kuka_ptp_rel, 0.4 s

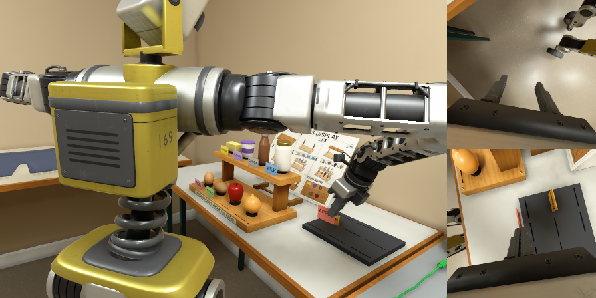R joints 70 95 -97 111 -80 43 -42, 355 -390 106, 28 33 -90, 76 -65 0, 1. L joints 94 73 -110 119 -97 76 -32, 360 311 143, 0 0 -100, -98 -19 0, 59. Torso joints 452. Base. Camera -445 -295 462, 93 28 -24, 30 -95 3

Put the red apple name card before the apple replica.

R: PTP_REL {A1 -2.61, A2 -7.35, A3 1.66, A4 14.07, A5 -23.73, A6 1.42, A7 31.82}
R: GRIP(0.2)
